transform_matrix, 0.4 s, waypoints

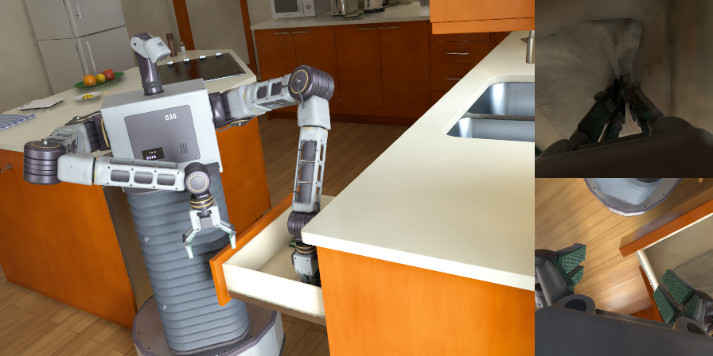R 422 81 762, 0 0 -100, 0 100 0, 112. L 516 345 599, 0 0 -100, 76 -65 0, 8. Camera 1808 94 1546, -91 12 -39, 19 97 -14
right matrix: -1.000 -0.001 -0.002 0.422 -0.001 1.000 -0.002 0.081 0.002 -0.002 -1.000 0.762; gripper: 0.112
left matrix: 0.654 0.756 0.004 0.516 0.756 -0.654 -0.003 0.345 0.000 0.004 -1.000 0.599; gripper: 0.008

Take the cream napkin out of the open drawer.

right matrix: -1.000 -0.001 -0.001 0.422 -0.001 1.000 -0.001 0.082 0.001 -0.001 -1.000 0.762
left matrix: 0.655 0.756 -0.003 0.510 0.756 -0.655 -0.002 0.345 -0.003 -0.001 -1.000 0.616
